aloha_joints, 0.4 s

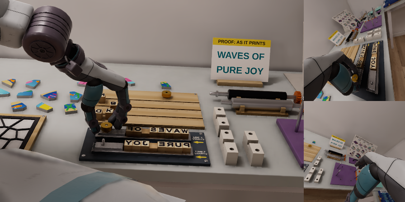R joints 129 63 -62 101 -105 89 -146, 774 -385 314, 0 0 -100, 100 0 0, 119, tips 21 -14 152, 30 130 154, 6 130 155. L joints 144 48 -116 116 68 -46 49, 738 105 42, 0 0 -100, -87 50 0, 31, tips 21 -32 153, 33 -84 155, 9 -84 154. Torso joints 281. Camera 26 -273 502, 84 32 -45, 37 -93 5
[2.519, 0.844, -2.016, 2.021, 1.185, -0.803, 0.853, 0.26, 0.021, -0.032, 0.153, 0.033, -0.084, 0.155, 0.009, -0.084, 0.154, 2.248, 1.104, -1.086, 1.760, -1.834, 1.558, -2.549, 1.00, 0.021, -0.014, 0.152, 0.030, 0.130, 0.154, 0.006, 0.130, 0.155, 0.281]

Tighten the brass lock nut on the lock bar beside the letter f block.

[2.494, 0.730, -1.970, 2.070, 0.993, -1.262, 1.623, 0.26, 0.021, -0.032, 0.153, 0.033, -0.084, 0.154, 0.009, -0.084, 0.154, 2.249, 1.104, -1.086, 1.760, -1.834, 1.559, -2.549, 1.00, 0.021, -0.014, 0.152, 0.030, 0.130, 0.154, 0.006, 0.130, 0.155, 0.280]
